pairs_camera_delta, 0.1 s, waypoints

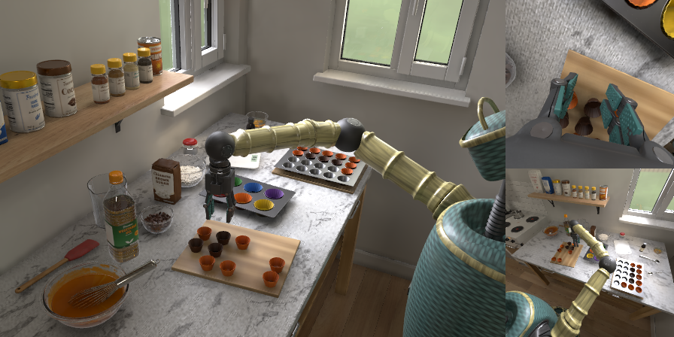R -102 138 1471, -3 88 48, 98 13 -18, 52. Base. Camera 913, 4 -88 -48

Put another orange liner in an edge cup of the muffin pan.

position x=-49 y=+25 z=-29 rotation rx=+0.7 ry=+0.4 rz=+1.2 | base forward=-1 left=+0 turn_left=+0.0
